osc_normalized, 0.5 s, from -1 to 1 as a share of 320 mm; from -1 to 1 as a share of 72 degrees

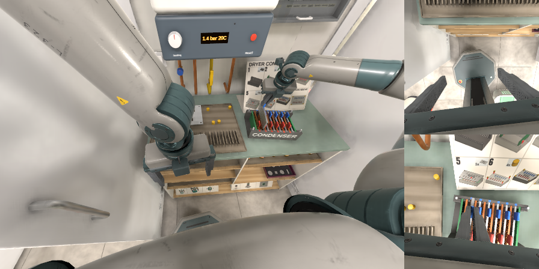R 605 -468 159, 33 -10 -94, -28 -96 1, 6. L 280 -3 233, 0 0 -100, 0 -100 0, 128. Camera 127 -20 633, 59 -13 -80, -22 -97 0

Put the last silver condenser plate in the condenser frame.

[0.008, -0.001, -0.113, 0.021, 0.053, 0.002, 1.00, 0.000, 0.000, 0.000, 0.000, 0.000, 0.000, -1.00]
